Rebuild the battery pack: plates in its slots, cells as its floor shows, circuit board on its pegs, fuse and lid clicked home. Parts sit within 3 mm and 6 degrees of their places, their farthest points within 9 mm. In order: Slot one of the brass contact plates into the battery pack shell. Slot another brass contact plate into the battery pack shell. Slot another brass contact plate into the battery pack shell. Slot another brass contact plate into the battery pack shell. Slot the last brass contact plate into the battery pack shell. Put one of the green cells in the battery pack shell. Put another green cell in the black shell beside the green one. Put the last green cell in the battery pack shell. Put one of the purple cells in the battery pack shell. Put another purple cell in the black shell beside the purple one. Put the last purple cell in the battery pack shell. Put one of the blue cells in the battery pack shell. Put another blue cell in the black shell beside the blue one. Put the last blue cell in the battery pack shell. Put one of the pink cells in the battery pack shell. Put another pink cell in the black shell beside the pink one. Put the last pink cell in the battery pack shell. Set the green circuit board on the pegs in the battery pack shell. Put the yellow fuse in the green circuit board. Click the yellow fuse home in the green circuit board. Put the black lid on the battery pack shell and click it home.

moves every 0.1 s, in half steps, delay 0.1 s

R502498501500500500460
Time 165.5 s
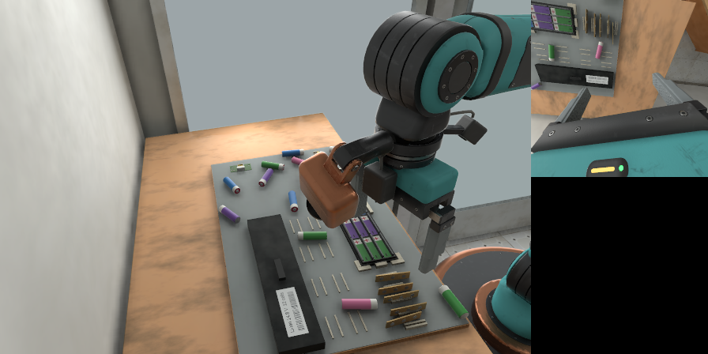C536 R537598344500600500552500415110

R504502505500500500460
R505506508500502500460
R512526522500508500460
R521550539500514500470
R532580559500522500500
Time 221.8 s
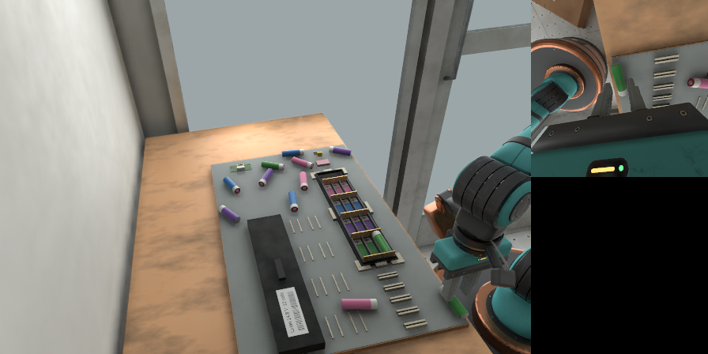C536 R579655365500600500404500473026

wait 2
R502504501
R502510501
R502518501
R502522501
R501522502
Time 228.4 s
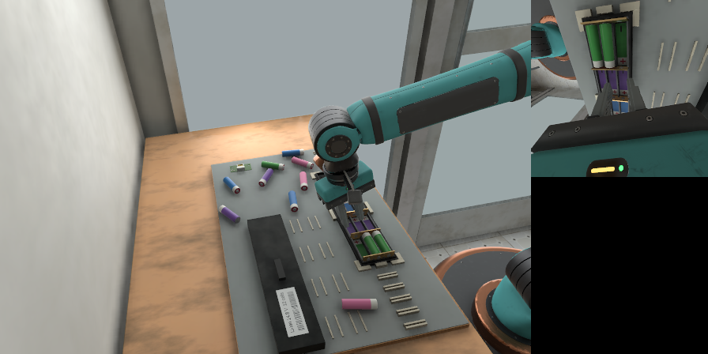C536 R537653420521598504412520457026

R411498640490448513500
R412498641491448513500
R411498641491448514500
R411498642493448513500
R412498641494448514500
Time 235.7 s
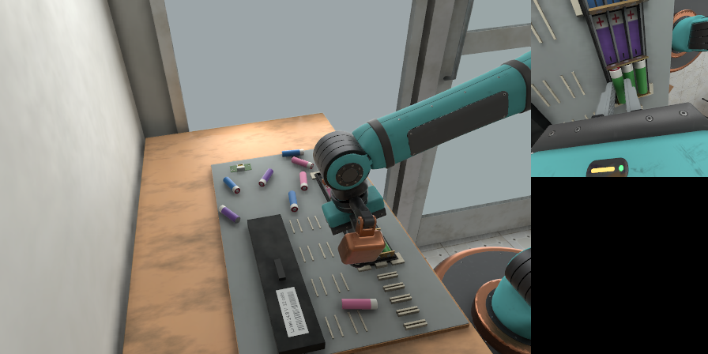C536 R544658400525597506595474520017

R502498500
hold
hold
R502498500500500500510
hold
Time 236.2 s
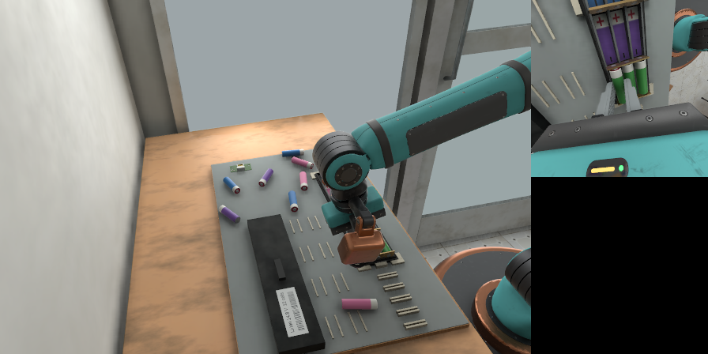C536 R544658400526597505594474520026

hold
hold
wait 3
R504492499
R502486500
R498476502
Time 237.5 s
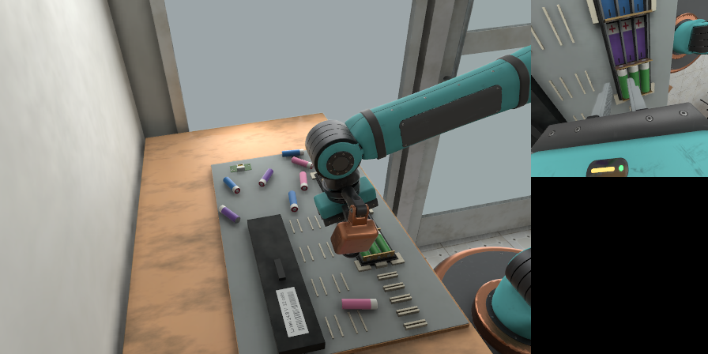C536 R536654403523597505594477526027

R357498563492470514500
R352498565492468516500
R350498567492468516500
R349498565495468517500
R350498564495468515500
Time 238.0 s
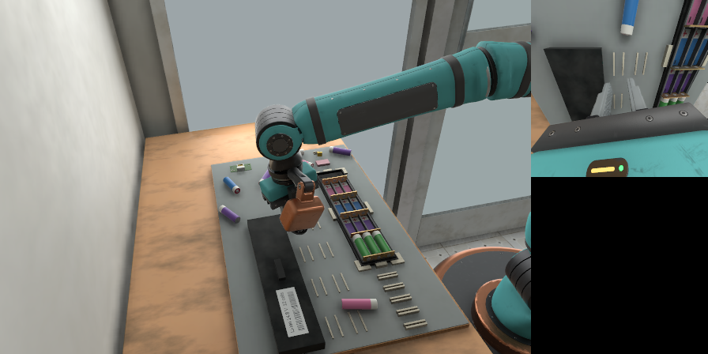C536 R504653417512599502587488548027

R355498563496468516500
R369498557498472515500
R392498549498476513500
R427500529500484510500
R459504518499490507500
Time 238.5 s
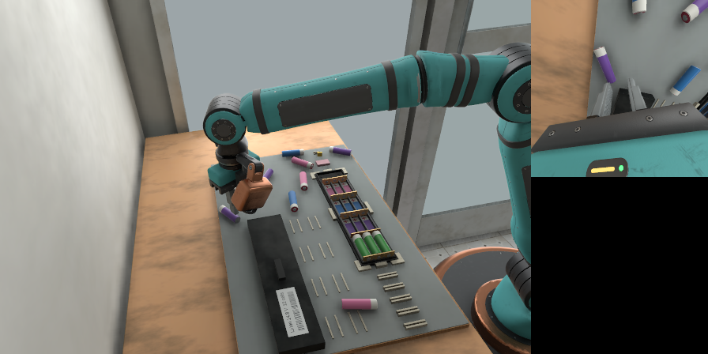C536 R475654430502600500575498566027

R485506505
R496504502
hold
hold
hold
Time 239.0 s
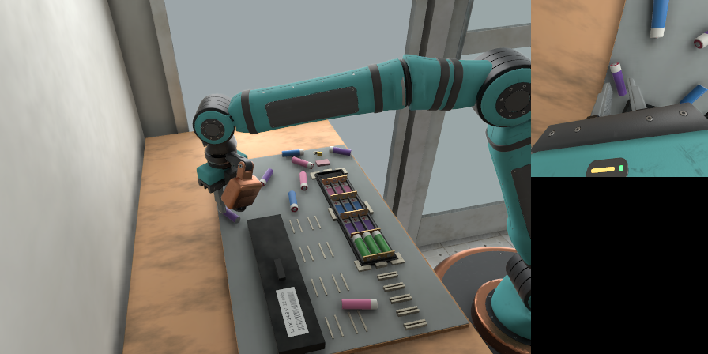C536 R471655431500600500573500568027

hold
R503502500
R501508499
R501516499
R501522499
R503520500
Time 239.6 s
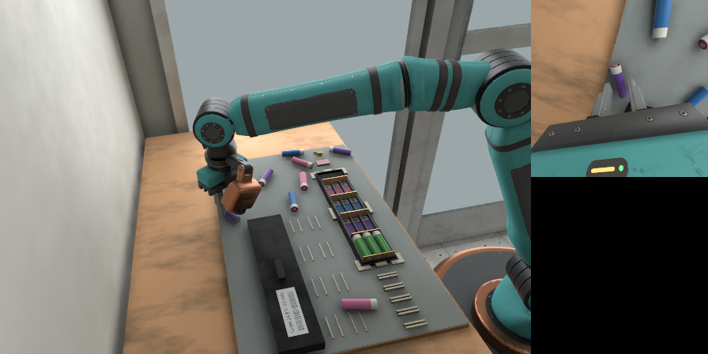C536 R470658431500600500573500568027

R501516501
hold
R503502500
hold
hold
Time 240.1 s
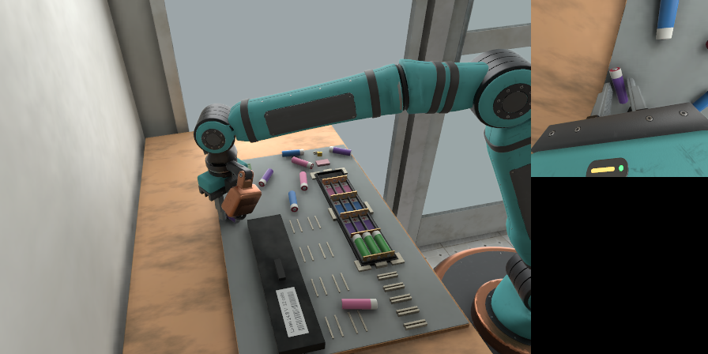C536 R470661431500600500573500568027

hold
R501498499500500500487
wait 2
R503496500
hold
R503490500
R503482500
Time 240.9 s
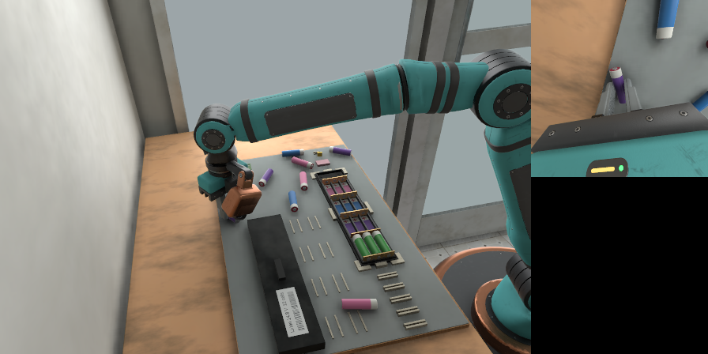C536 R470661431500600500573500568017

R503470500
R507462498
R523458496500504500500
R544462491501508501500
R579472488503516500500
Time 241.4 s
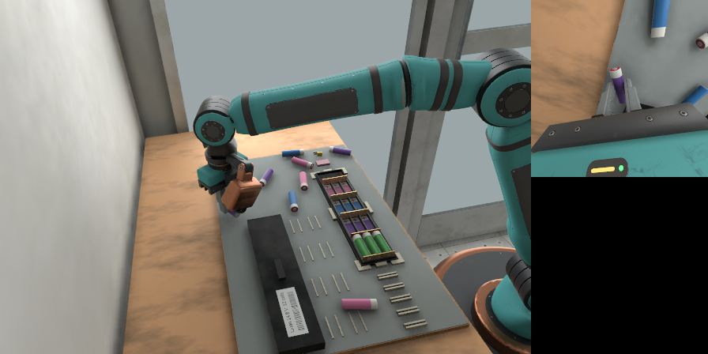C536 R472655431500600500574500567017

R609482482504520501500
R637492481504526501500
R651494477504528501500
R657496477504530501500
R659496475504530501500
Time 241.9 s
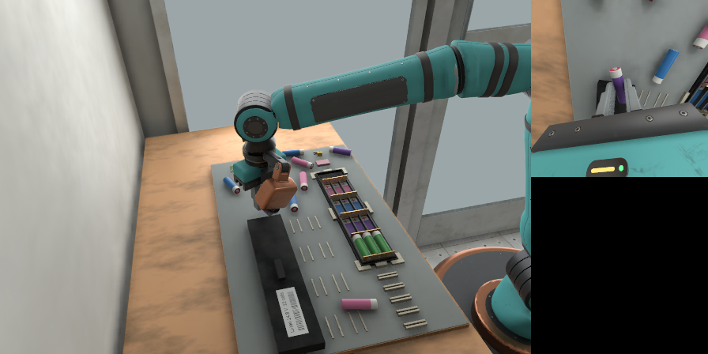C536 R498652427499600503585499553017

R658498475503530502500
R658496475503530502500
R655496477504530502500
R650496477504528502500
R633498479504524501500
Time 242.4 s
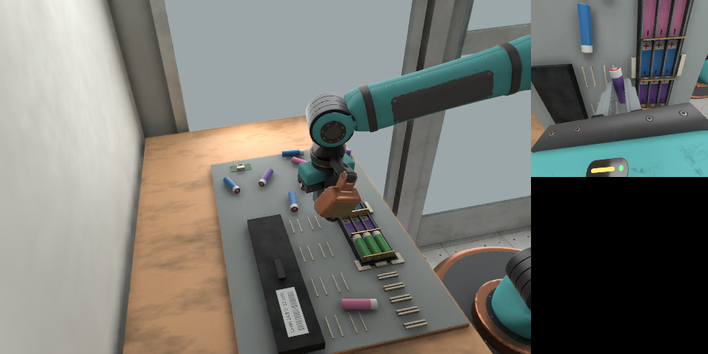C536 R533652422498600507595499532017

R609500485504520501500
R571502488502514501500
R539504494
R515504498500504500500
R506504500
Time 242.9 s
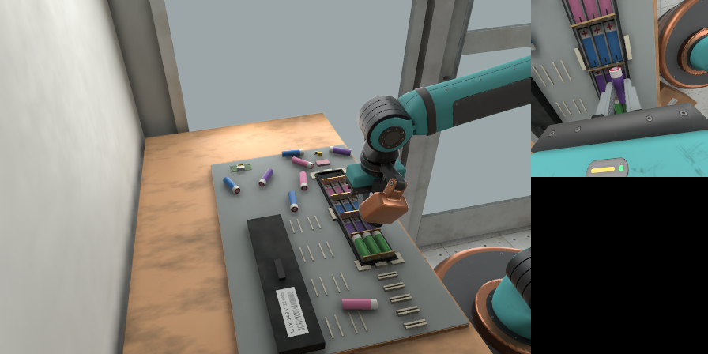C536 R551653419498600509598500520017

hold
hold
R502498500
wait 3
R502500500
R502504500
R502510499
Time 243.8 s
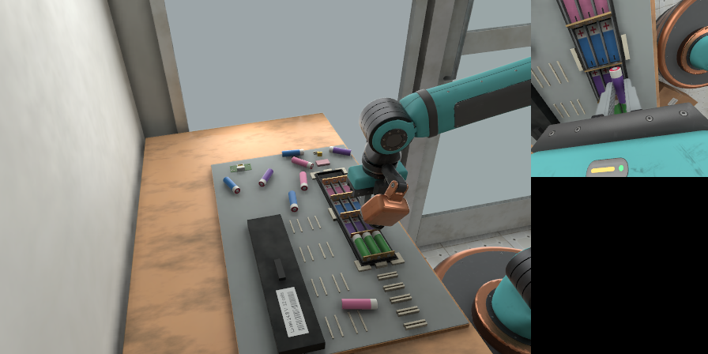C536 R552654419498600509598500520017

R503512497498500501500
R502518499492500500500
R502522500486500499500
R501520502486500497500
R502514502488500497500
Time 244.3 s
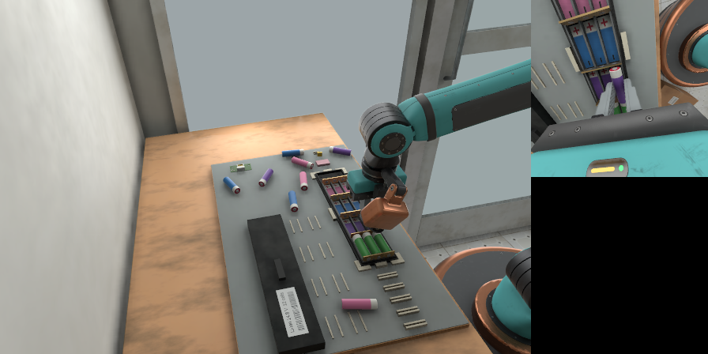C536 R552658419499600504598500520017

hold
hold
hold
R502498498500500500509
hold
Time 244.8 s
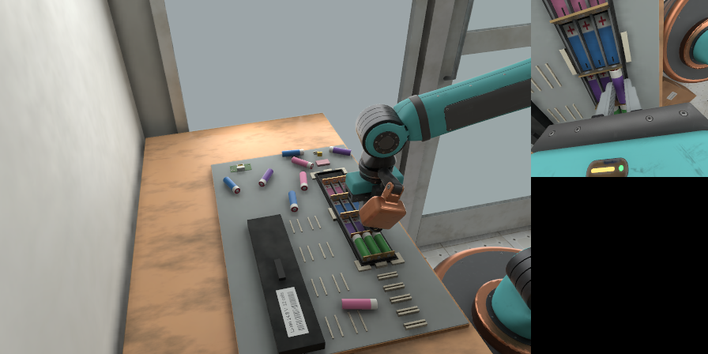C536 R552659419500600500598500520017

hold
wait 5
R502498502
hold
hold
hold
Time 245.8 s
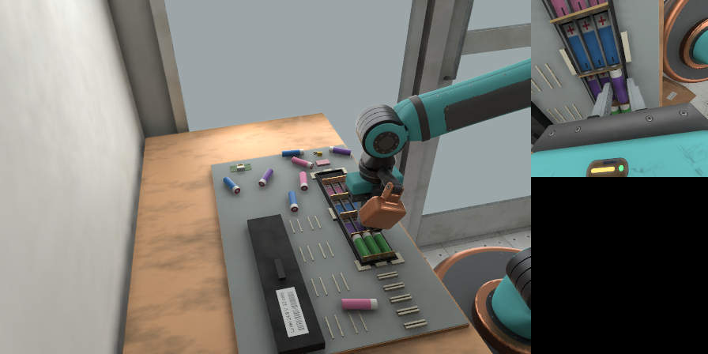C536 R552659419500600500598500520026

R502492500
R500486500
R497476504
R490470510500502500500
R470472529500508500500
R444478546500516500500
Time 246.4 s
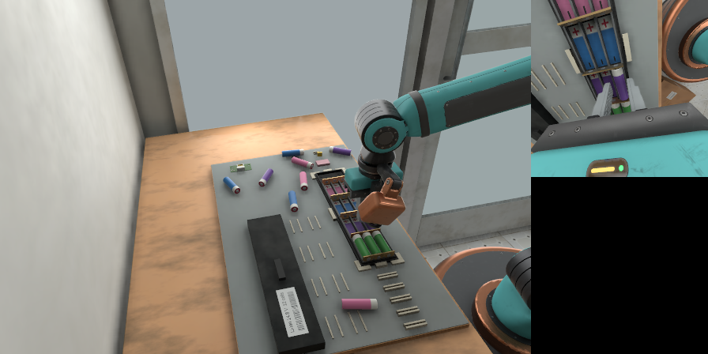C536 R550656420500600500598500519026

R416488570500524500500
R395492587500532500500
R384496599500534500500
R379498602500536500500
R379498603502536502500
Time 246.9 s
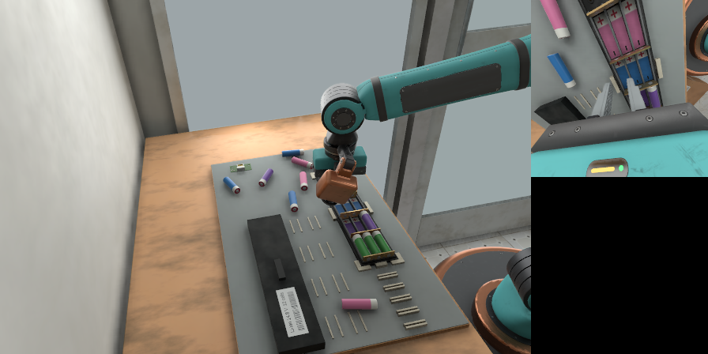C536 R530653437500600499600500499026

R379498602502536502500
R380498601502534502500
R384498598502534500500
R398498587502530500500
R415500570502524501500
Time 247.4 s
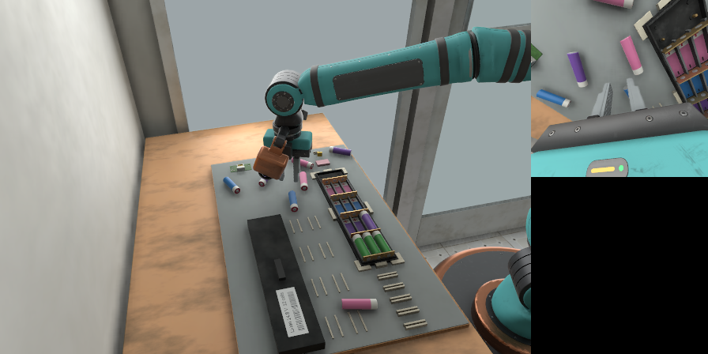C536 R503654459501600499596499472026

R446502547501516502500
R471504525
R489504511501504502500
R499504503
hold
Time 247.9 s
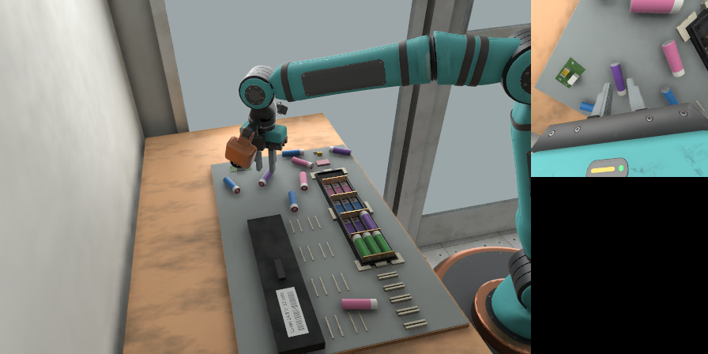C536 R492655468500600500593500462026

hold
R502498499
hold
hold
R504502498
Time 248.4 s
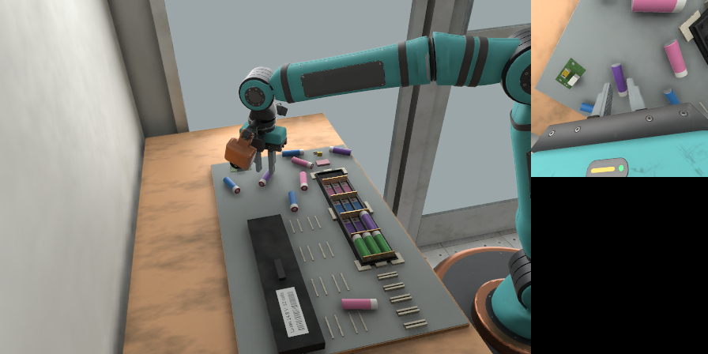C536 R492656468500600500593500462026

R503508497
R503516497
R501520497
R502520499
R502514499
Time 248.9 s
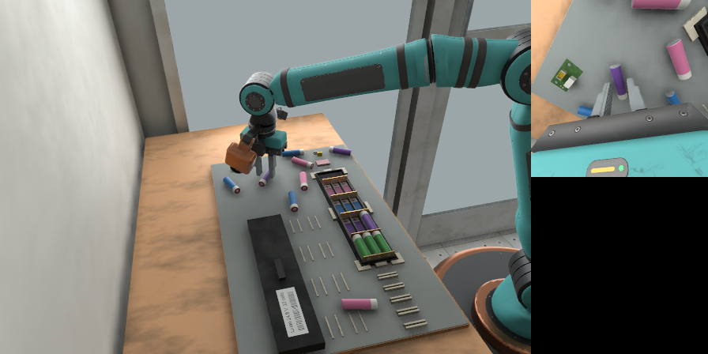C536 R492659467500600500593500462026

R502508499
hold
hold
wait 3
R504496500500498500488
hold
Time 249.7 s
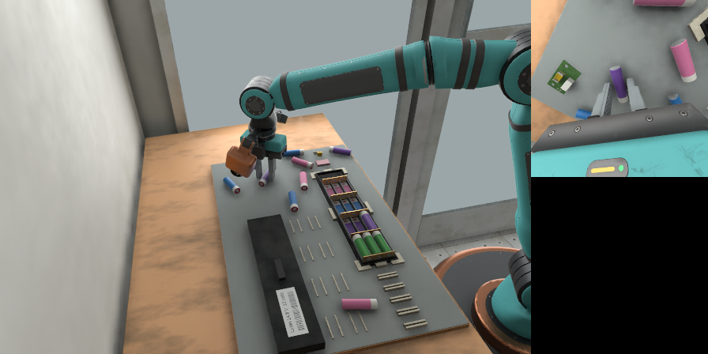C536 R492661467500600500593500463026

hold
hold
R502494499
R502488499
R502478499
R504466499500502500500
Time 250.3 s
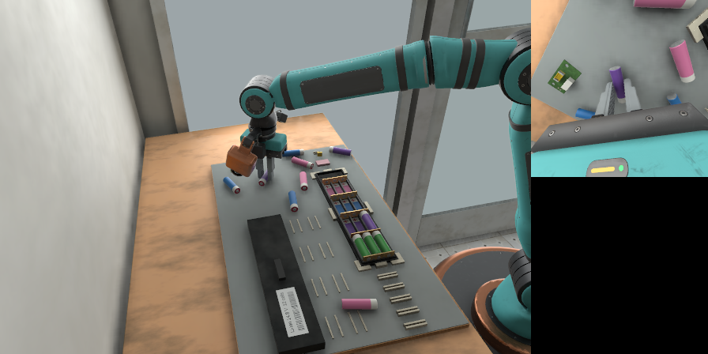C536 R492659467500600500593500463017

R509460494502508499500
R514460488502518499500
R528468473503538497500
R547480457504560494500
R563490443508582494500
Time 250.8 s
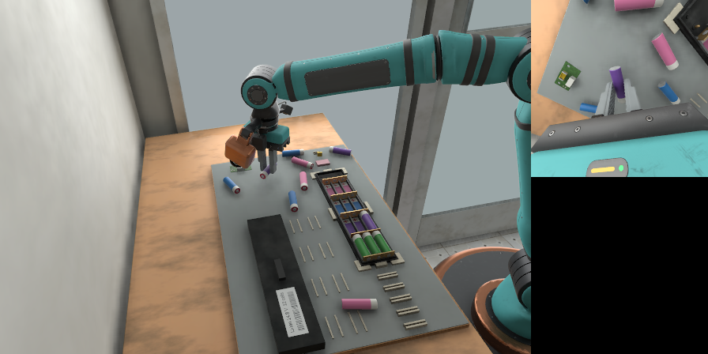C536 R496653463502600501583499445017

R575492435510596493500
R578496431510604494500
R581496430512606495500
R579498429515606495500
R579496428517606496500
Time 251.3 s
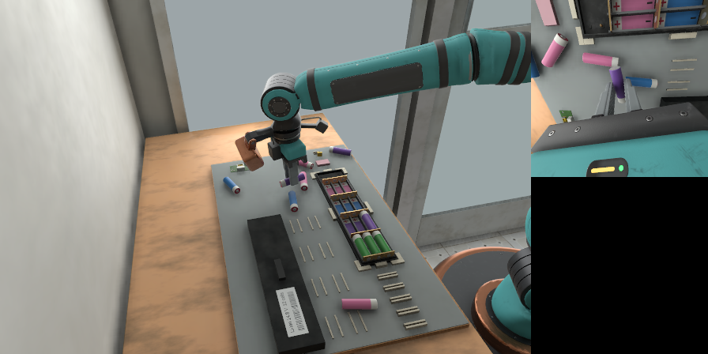C536 R513652449509599506521504402017

R581496428517606496500
R581496429518606498500
R582496429520606499500
R580496428523606501500
R578498428524604501500
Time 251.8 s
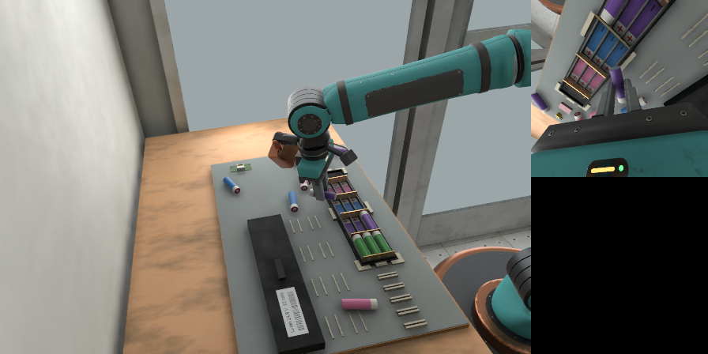C536 R530652433517598510444518419017

R579498430526602500500
R572498436525594501500
R561498446522580501500
R542500461515558501500
R527502477508534501500
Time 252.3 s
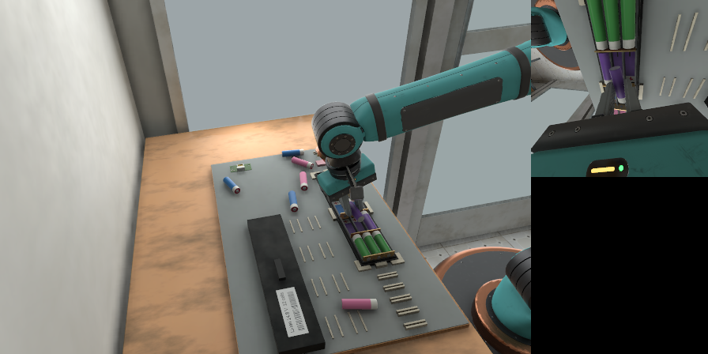C536 R545652420524596514407526476017

R513504489504516501500
R507506495502506500500
hold
R502500500
hold
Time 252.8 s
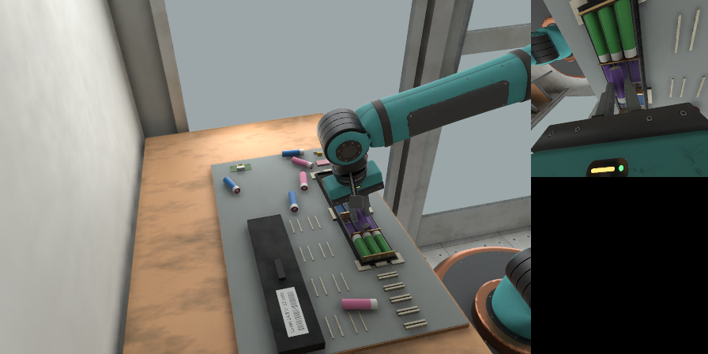C536 R546654418525596514405527483017

hold
R502500500
R500504498
R500508498
R503512496498500500500
R504514499492500499500
R502514500486500498500
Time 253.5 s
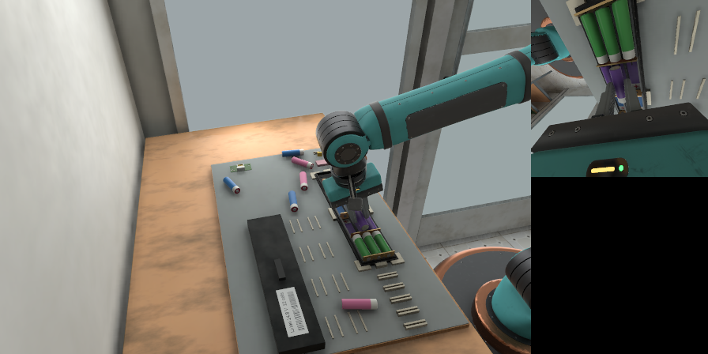C536 R546656418525596513405527483018

R502512500486500498500
R502510500490500498500
R502504500494500499500
hold
R502498500
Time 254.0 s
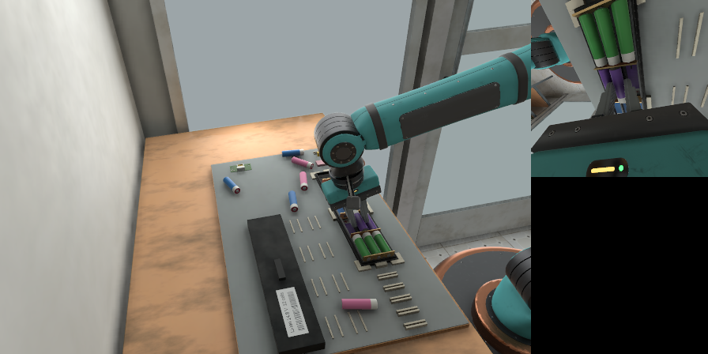C536 R546659418526596505406527481017

hold
hold
R502498500500500500510
hold
R502498500
hold
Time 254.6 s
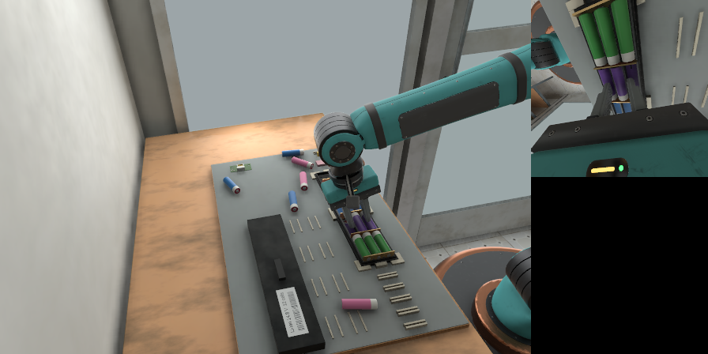C536 R546659418526596505406527481028

hold
hold
R502492498
R502484500
R503476505500498502500
R503472515500496502500
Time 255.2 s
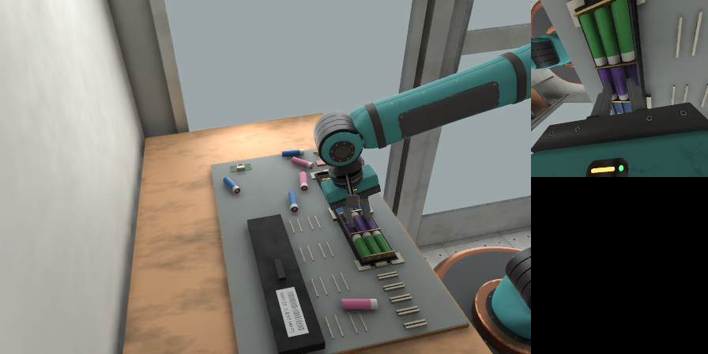C536 R546657418526596505406527481028

R504476542495486503500
R502482574492476507500
R503490614489462510500
R503494641488452513500
R503498657489446513500
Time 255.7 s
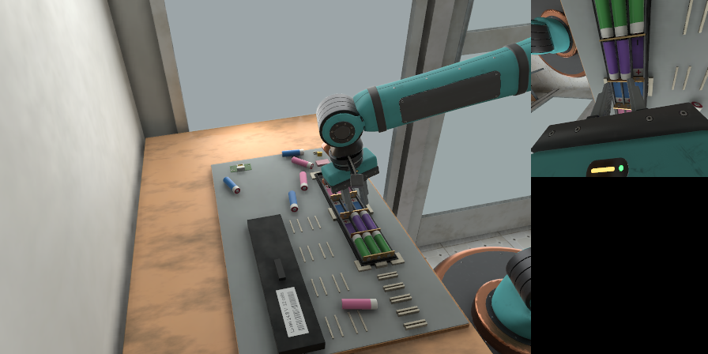C536 R546654433521598504409521464028

R502498663489444515500
R502498664491444515500
R504498666491444516500
R505498666494444516500
R504498661496444516500
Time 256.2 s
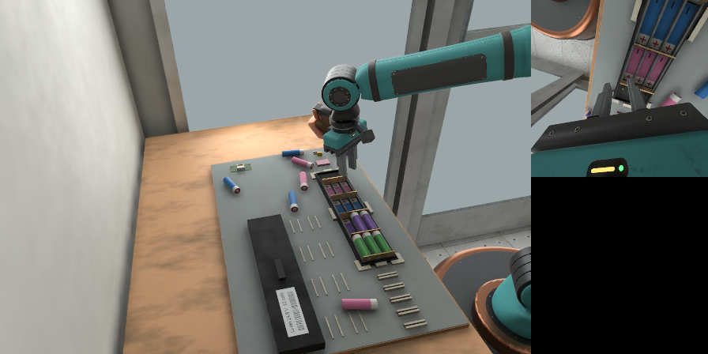C536 R546654468510600501431507428028

R504498642497450515500
R504500620498458511500
R503502582500472507500
R502506546500484504500
R502506519
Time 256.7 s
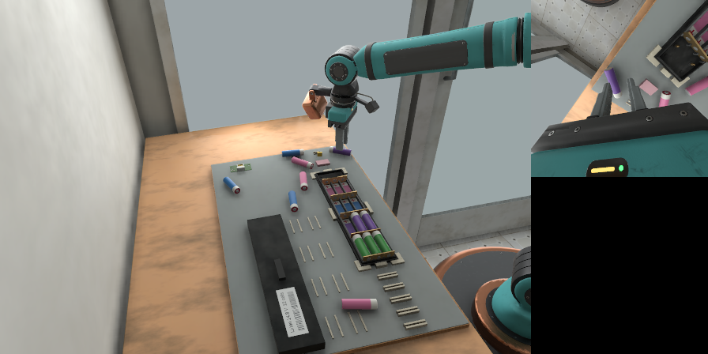C536 R547654495501600499458500409028

R502504505
hold
R502500499
hold
hold
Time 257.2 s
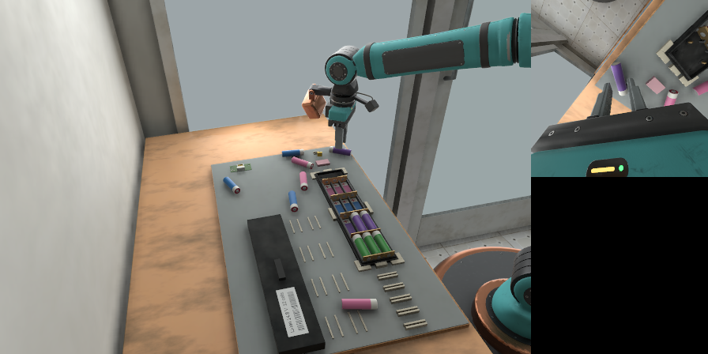C536 R547655497500600500459500409028

R502504499
R502510499
R503518497503498501500
R503522497
R503520497
R502516499
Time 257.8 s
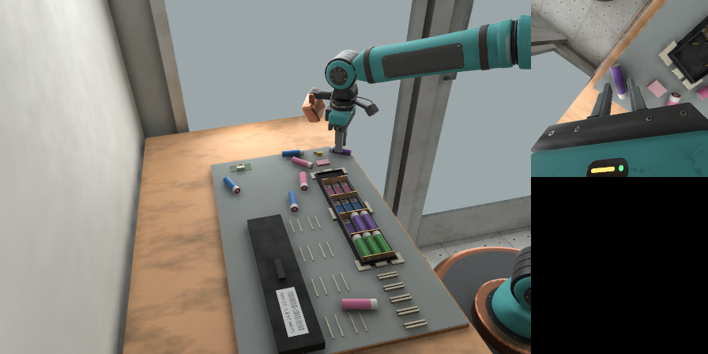C536 R547659496500600501460501409028

R503508501
hold
hold
hold
R502498499500500500487
hold
